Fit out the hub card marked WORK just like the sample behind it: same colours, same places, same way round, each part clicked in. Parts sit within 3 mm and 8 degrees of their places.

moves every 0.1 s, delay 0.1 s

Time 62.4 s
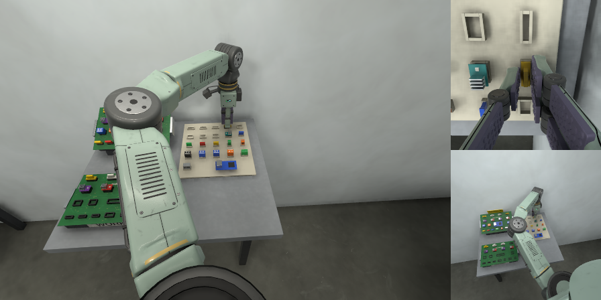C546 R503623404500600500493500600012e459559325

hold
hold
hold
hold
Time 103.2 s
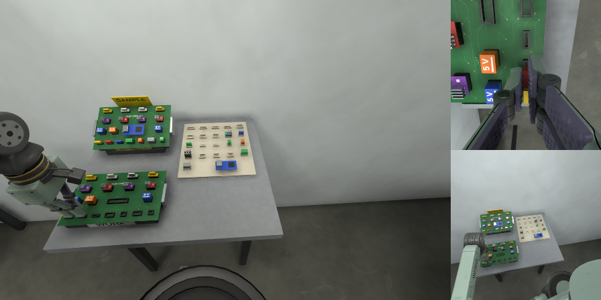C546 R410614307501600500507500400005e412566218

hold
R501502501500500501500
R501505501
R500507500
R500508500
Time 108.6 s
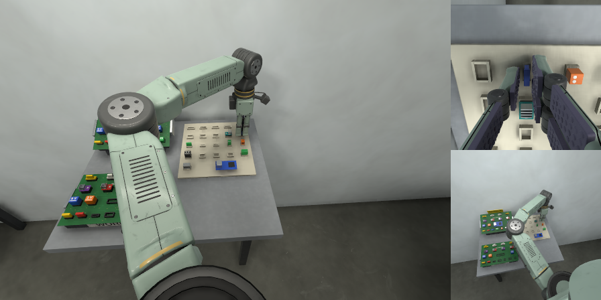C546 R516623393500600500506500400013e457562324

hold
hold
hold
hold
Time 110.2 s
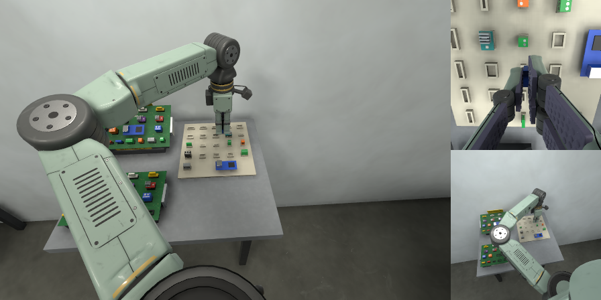C546 R496609376500600501506501400005e436554307

R453501460
R453501460
R454500461
R453500461
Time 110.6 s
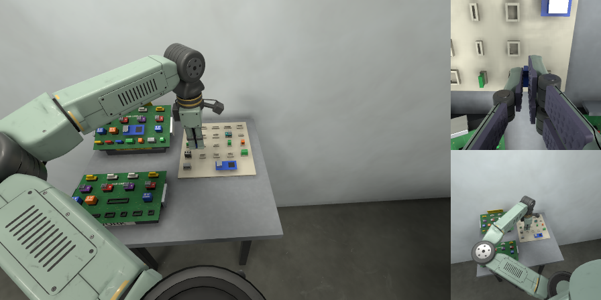C546 R479609361501600501506501400005e421555287

R452501460
R452501460499499501500
R454500460
R453500460499500500500
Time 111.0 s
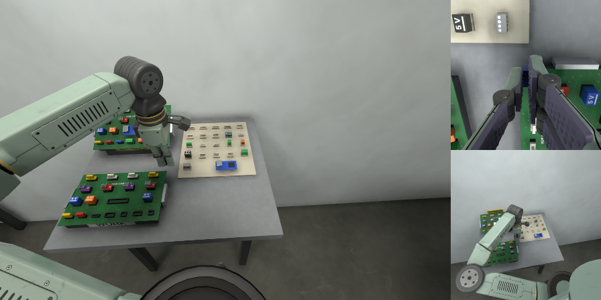C546 R457609341500600501507501400005e411557263

R453501461
R453501461
R454501461
R455502461
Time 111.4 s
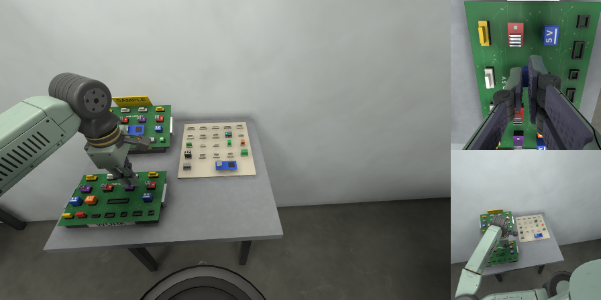C546 R439609326501600501507501400005e409561239

R461507466
R469512474
R481512485
R492509494
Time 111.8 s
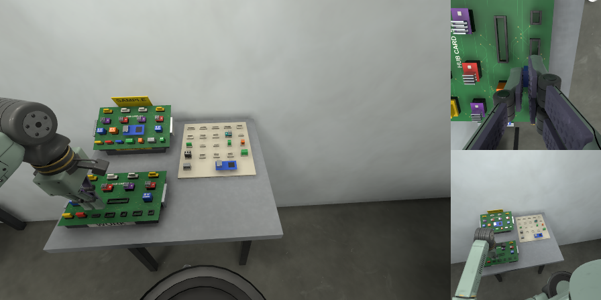C546 R420612310501600501507501400005e411566221

R498505498
hold
R500500500
hold
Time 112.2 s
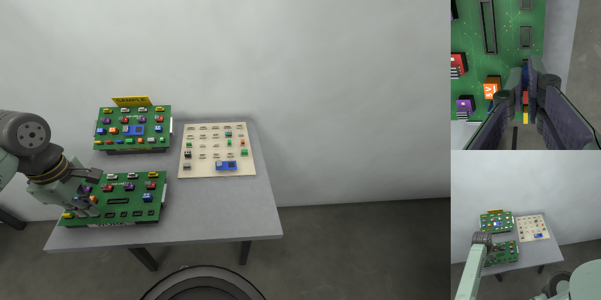C546 R418614308500600500507500400005e412567219

hold
R500502500
R499505500
R499508500
R500509500
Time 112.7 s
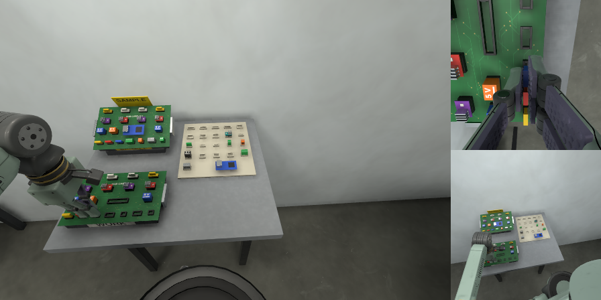C546 R418615308500600500507500400005e412568219

R500509500
R500510500
R500506500
R500501500
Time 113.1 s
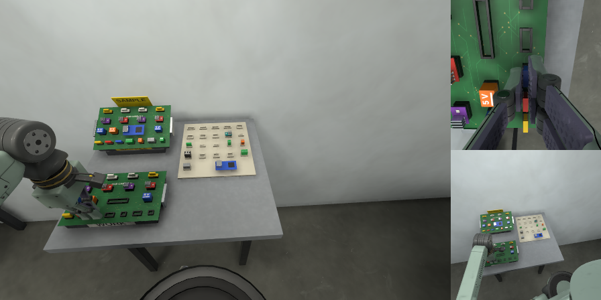C546 R418618308500600500507500400005e411569219

R500500501
hold
hold
R500500500500500500514
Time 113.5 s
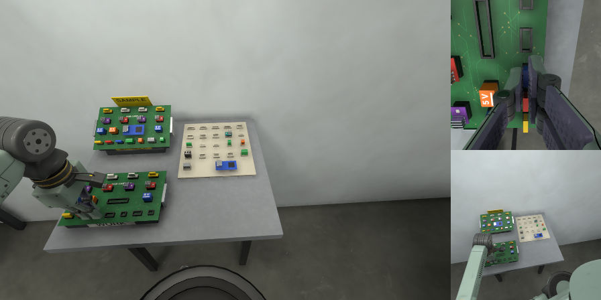C546 R418618308500600500507500400005e411569219

R500500500500500500507
hold
hold
R500497500
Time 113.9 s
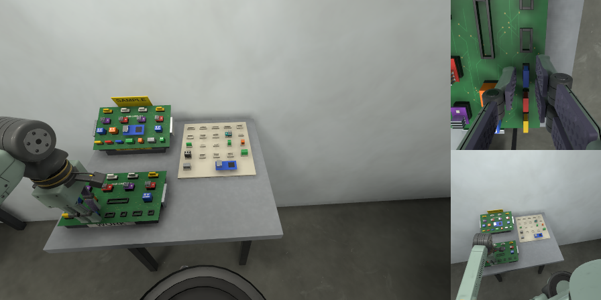C546 R418618308500600500507500400020e411569219

R500490500
R503485502
R510485506
R521488513500500500508
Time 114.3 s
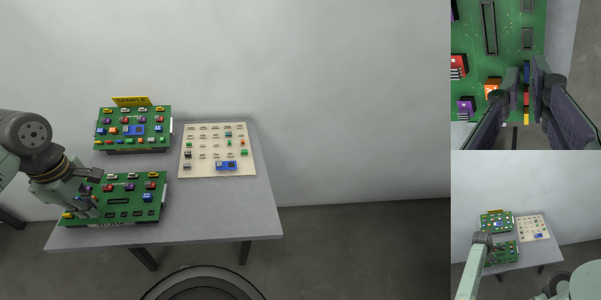C546 R419614308500600500507500400013e412567219

R535494521
R545499527
R549501530
R551500530
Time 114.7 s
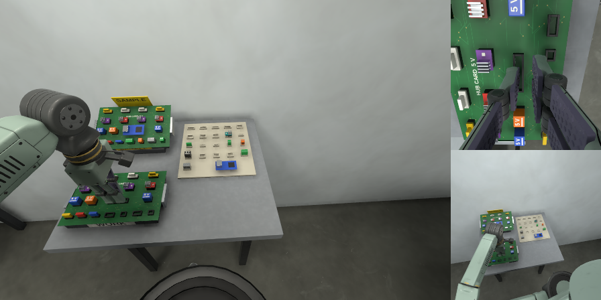C546 R435611318500600500507500400013e410563230

R552500530
R553500531
R552500531
R553500531
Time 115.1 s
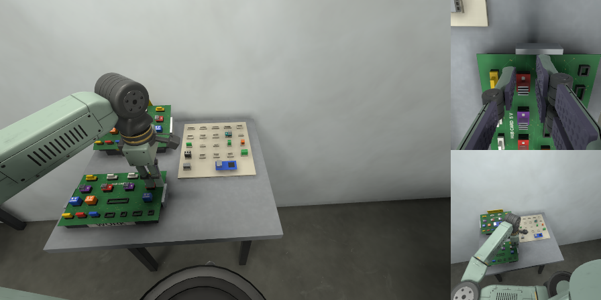C546 R457611332500600499507499400021e410558252

R551500530
R551500531
R552500531
R553500531
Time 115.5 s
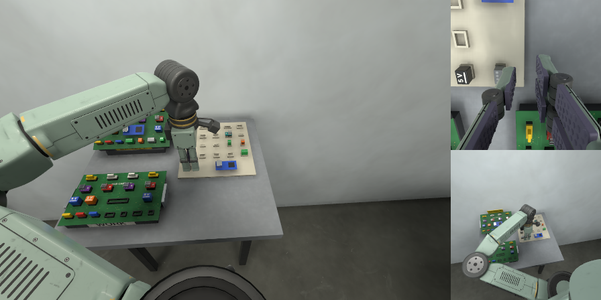C546 R479611345500600499507499400021e416554277

R553500531
R551501531
R551503531
R546507528
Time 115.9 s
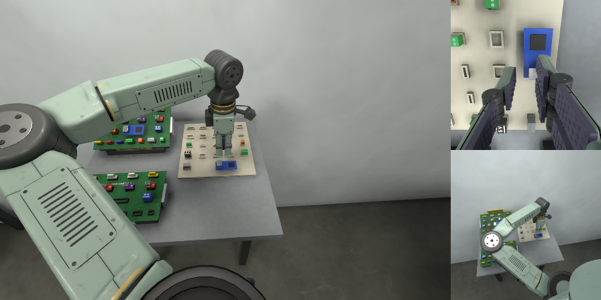C546 R502611359500600499507499400021e430552300

R538513523
R526515516
R513512509
R504507504
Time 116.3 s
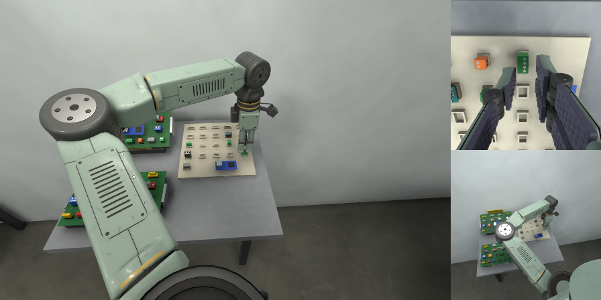C546 R517617367500600499507499400021e444554314

hold
hold
hold
R499508500501501500500
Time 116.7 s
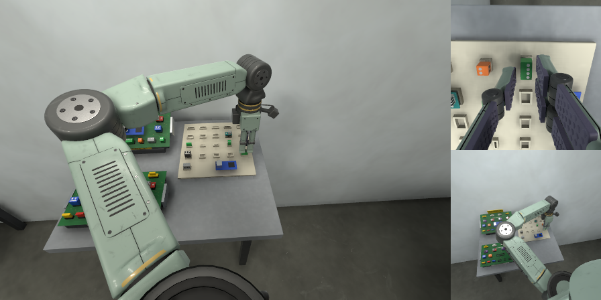C546 R518618368500600500507500400021e444555315

R499514500
R500514500
R500508500500500500479
hold
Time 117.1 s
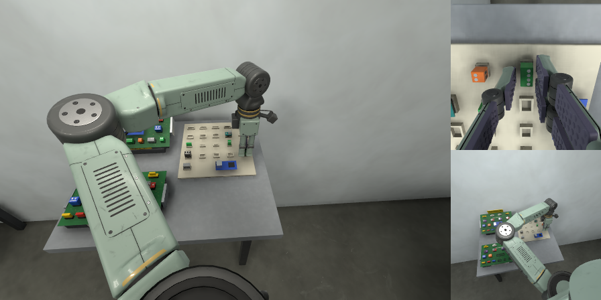C546 R517622368500600500506500400021e444557315

hold
hold
hold
hold
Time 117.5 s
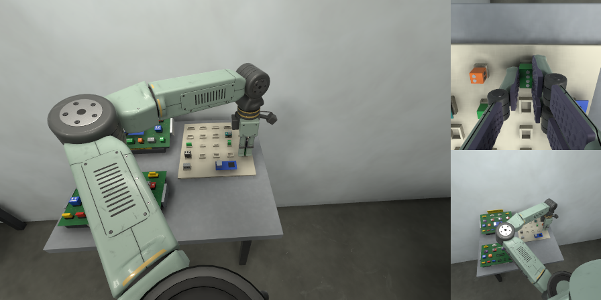C546 R517623368500600500506500400013e444557315

hold
hold
R500499500
R500493500
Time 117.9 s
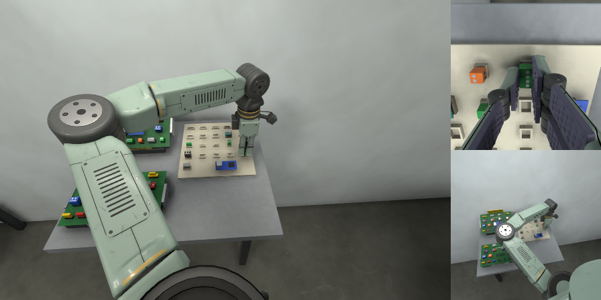C546 R517623368500600500506500400012e444557315

R499485499500499500500
R494474496500493500500
R486468491500486500500
R473472483500474500500
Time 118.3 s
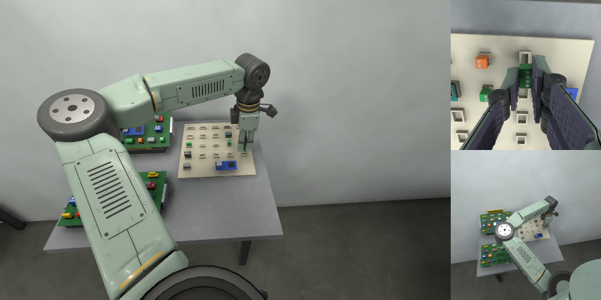C546 R515615366500600501513501401012e443554313

R463483476500463500500
R456492471499456500500e465493460
R453498469499453500500e463506459
R453501471499453500500e467503456
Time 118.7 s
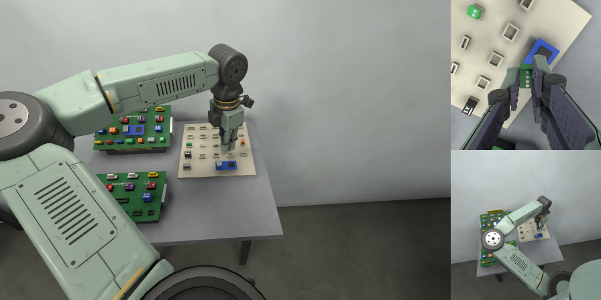C546 R499608356500600501564501423012e432547299

R453501471499453500500e473493451
R454500470499454500500e474503452
R452500469499453500500e475508450
R453501470499454500500e481501447
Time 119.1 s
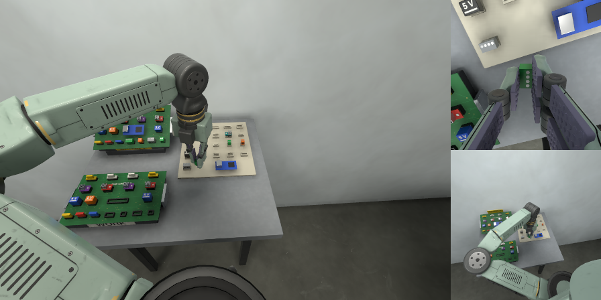C546 R479608343500600501598500482012e419548279

R453501470499453500500e488493444
R453500470500453501500e493490443
R454500471500454501500e493502448
R453500470499453500500e494510449
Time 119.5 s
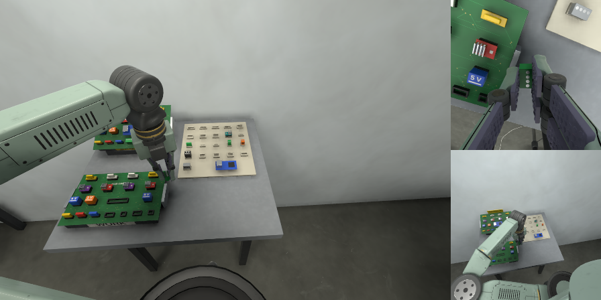C546 R459608330499600501587500550012e413547255

R453501470499453500500e499505450
R453501470499453500500e505497451
R455502471499455501500
R459507474500460501500
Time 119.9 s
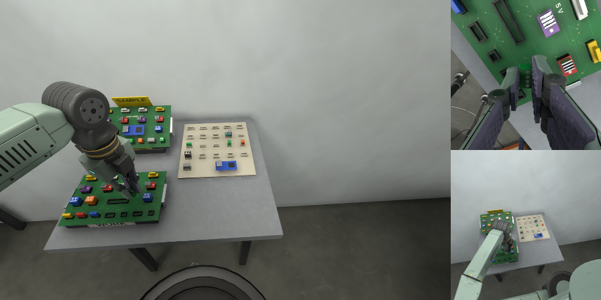C546 R441609318500600500542500591012e413549232

R468511480500468501500
R480511487500479500500
R491509494500491500500
R497505498
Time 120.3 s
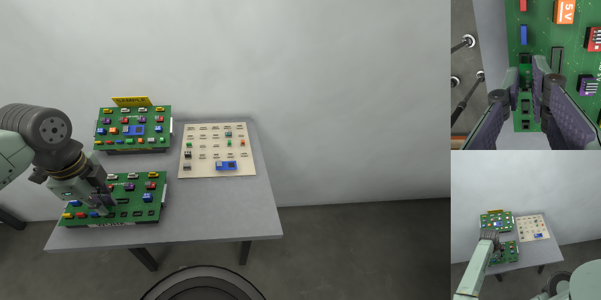C546 R427613309500600500494500600012e416548219

hold
R500500500500500500500
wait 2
R500502501
R500505501
R500508500
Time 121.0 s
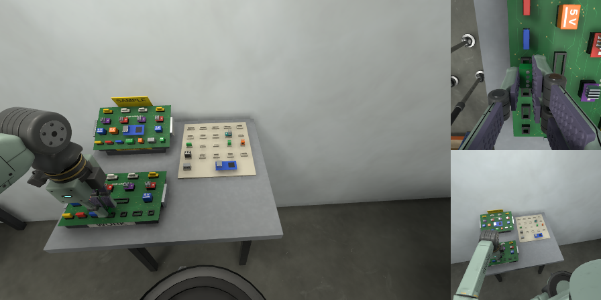C546 R427614309500600500493500600012e416549219

R501509500
R500509500
R500508500
R500503500
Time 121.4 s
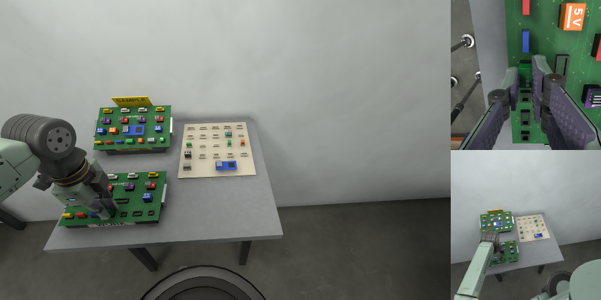C546 R427617309500600500493500600012e415550219

R500498500
hold
hold
R500500500
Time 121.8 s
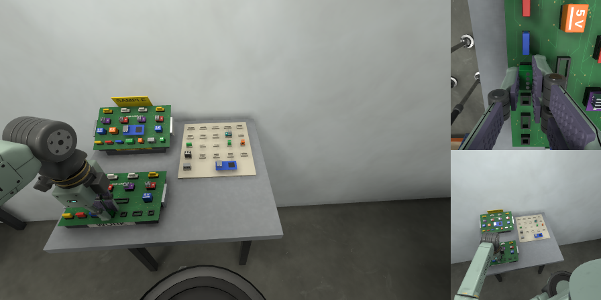C546 R427618308500600500493500600012e416550219

hold
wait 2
R500500500500500500515
R500500500500500500508
hold
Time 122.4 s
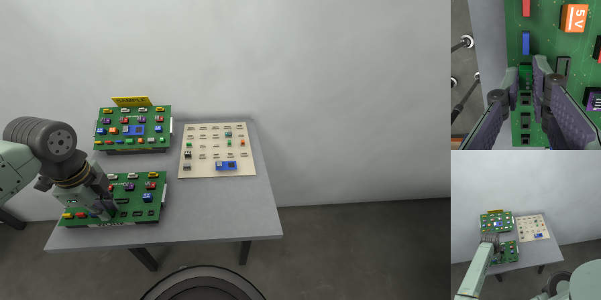C546 R427618309500600500493500600016e415550219

hold
R500497500
R501489500
R503484502
